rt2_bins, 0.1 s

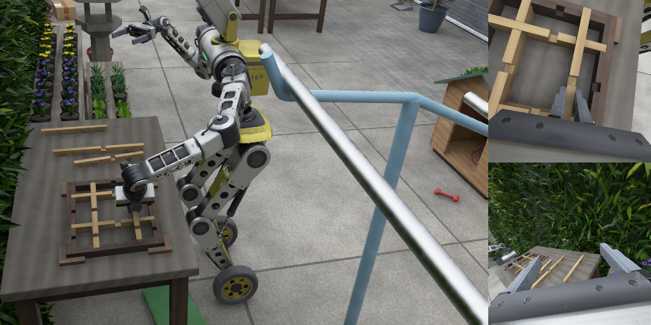R 379 -297 301, 79 61 -7, 60 -79 -6, 110. L 424 476 33, 0 -48 -88, -100 0 0, 15. Base. Camera 513 1780 1047, -26 -80 -54, -96 27 8

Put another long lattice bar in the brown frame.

0 128 128 128 128 128 128 0 128 129 125 128 128 128 255 128 128 128
